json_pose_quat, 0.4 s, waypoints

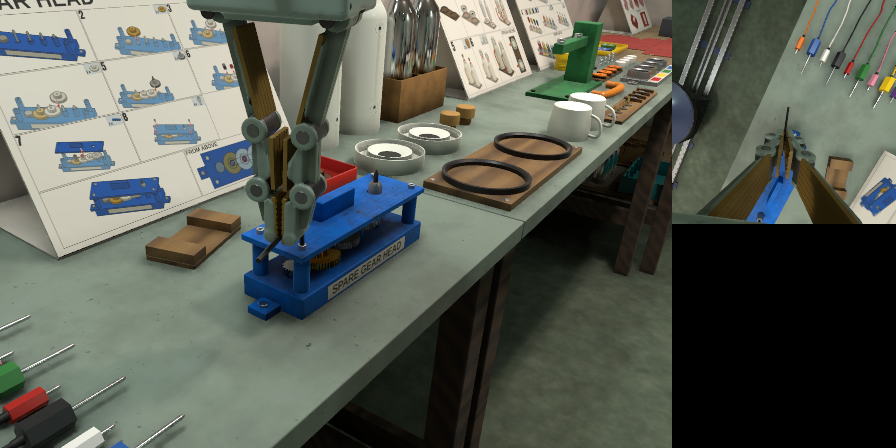R 776 419 119, 0 -2 -100, 95 32 -1, 2. Base. Camera 464 774 331, 53 -73 -42, -80 -60 4
{"arm": {"position": [0.776, 0.419, 0.119], "rotation": [0.006, 0.581, 0.814, -0.009], "gripper": 0.002}, "base": [0.000, 0.000, 0.000]}

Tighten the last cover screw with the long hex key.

{"arm": {"position": [0.788, 0.420, 0.118], "rotation": [0.004, 0.702, 0.712, -0.003], "gripper": 0.000}, "base": [0.000, -0.001, 0.000]}
